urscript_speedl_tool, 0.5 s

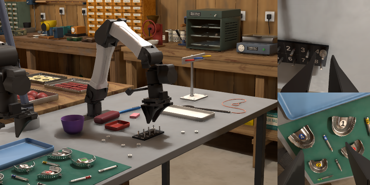R -408 430 1317, 5 100 -2, 72 -2 70, 75. L 36 507 1733, 9 99 -11, 71 1 70, 27. Camera 549, 0 22 97, 100 2 0

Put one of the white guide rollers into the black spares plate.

speedl(in_tool([0.000, 0.000, 0.000, 0.00, 0.00, 0.00]), a=5) # right
rq_move(0) # right
speedl(in_tool([0.009, -0.002, -0.135, 0.00, -0.13, 0.01]), a=5) # left
rq_move(163) # left
